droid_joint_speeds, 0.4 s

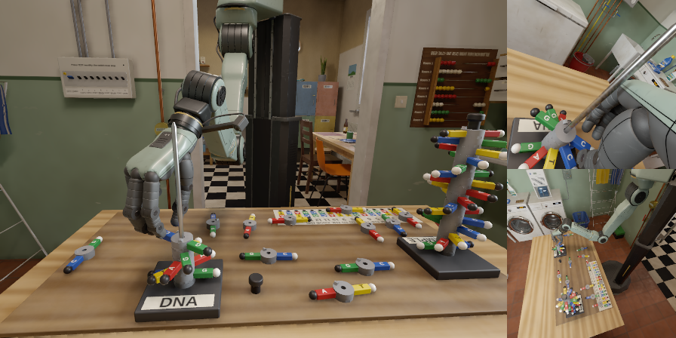R joints -42 23 105 -16 -90 21, 569 378 134, 5 1 -100, 96 27 5, 25, tips 19 33 148, 31 78 149, 8 78 149, -13 50 73. Torso joints 687. Base. Camera 742 772 342, -68 -69 -26, -72 70 1

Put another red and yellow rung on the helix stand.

[0.03, -0.33, 0.66, 0.22, -0.30, -0.35, 0.73, 0.000, 0.003, 0.000, 0.000, 0.002, 0.002, 0.000, 0.003, 0.002, 0.000, 0.000, 0.007, 0.000, 0.000, 0.000, 0.000]
